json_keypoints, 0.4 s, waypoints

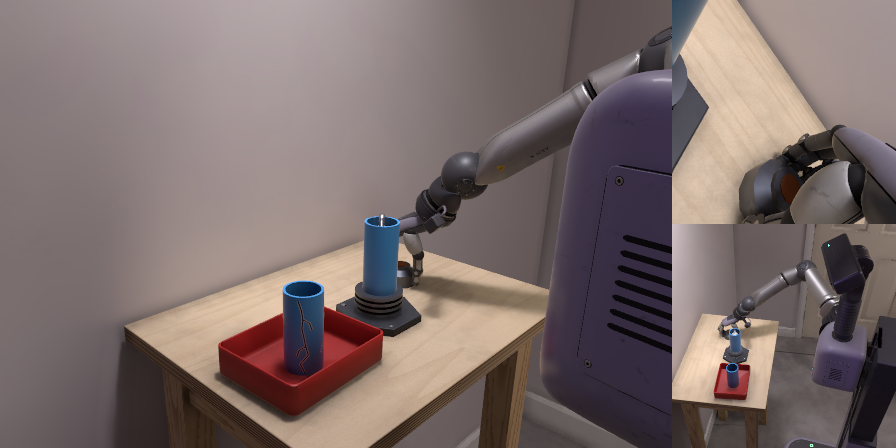R 558 -249 16, 0 0 -100, 96 26 0, 47, tips 13 8 105, 18 68 106, 3 69 105, -10 65 102. Base. Camera -56 356 380, 75 -58 -31, -61 -79 1
{"arm": {"points": [558.4, -249.1, 136.4, 525.8, -258.0, 16.4, 590.9, -240.2, 16.4], "thumb": [12.9, 8.4, 104.8], "index": [17.7, 67.9, 105.6], "middle": [2.9, 69.0, 105.5], "ring": [-10.2, 64.6, 102.4]}, "base": [0.0, 0.0, 0.000]}

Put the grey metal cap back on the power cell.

{"arm": {"points": [550.4, -243.0, 206.4, 525.1, -249.9, 86.4, 575.7, -236.1, 86.4], "thumb": [14.0, 26.9, 102.8], "index": [17.5, 57.9, 104.5], "middle": [3.8, 61.0, 104.5], "ring": [-10.2, 61.7, 101.4]}, "base": [0.5, 0.5, 0.001]}
